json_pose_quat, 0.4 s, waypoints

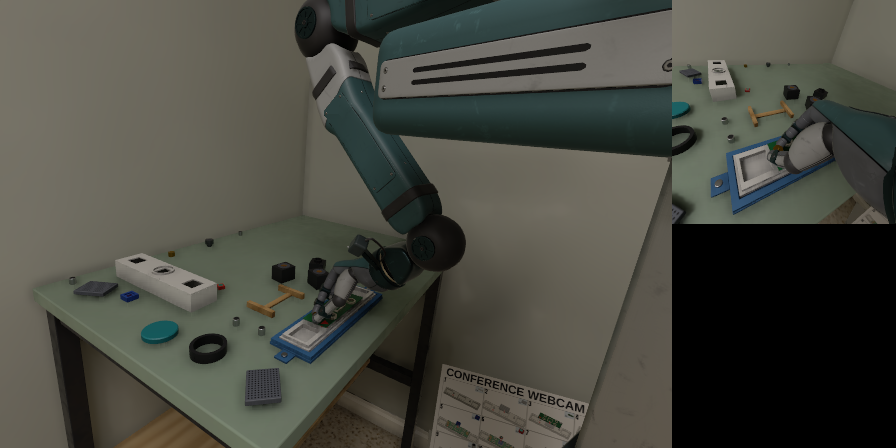R 322 109 837, 20 51 -84, 94 -35 0, 2, tips 19 34 124, 16 58 125, 7 45 63. Base. Camera -107 387 1133, 79 -55 -26, -55 -83 8
{"arm": {"position": [0.322, 0.109, 0.837], "rotation": [0.161, -0.787, -0.547, -0.236], "gripper": 0.002, "thumb": [0.019, 0.034, 0.124], "index": [0.016, 0.058, 0.125], "middle": [0.007, 0.045, 0.063]}, "base": [0.000, 0.000, 0.000]}

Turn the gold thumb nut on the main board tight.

{"arm": {"position": [0.324, 0.112, 0.837], "rotation": [0.036, -0.637, -0.769, -0.043], "gripper": 0.007, "thumb": [0.019, 0.031, 0.124], "index": [0.015, 0.061, 0.125], "middle": [0.007, 0.044, 0.064]}}
